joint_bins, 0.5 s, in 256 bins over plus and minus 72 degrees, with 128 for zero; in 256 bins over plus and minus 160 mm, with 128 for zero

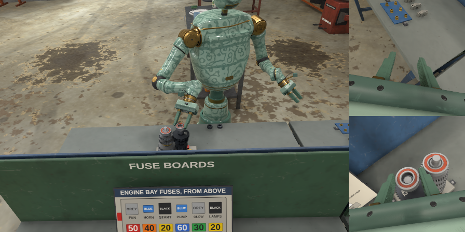R joints 13 47 -11 115 35 -110 -75, 472 -489 238, 52 -62 -59, -78 -63 -2, 47. L joints -8 25 -14 121 1 -80 -101, 430 333 127, 74 36 -57, 45 -89 2, 45. Torso joints 455. Base. Camera 1369 -845 1018, -75 27 -60, 38 93 -5

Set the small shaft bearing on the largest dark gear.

126 128 123 123 121 137 129 87 128 128 128 128 128 128 128 104 128 128 128 128
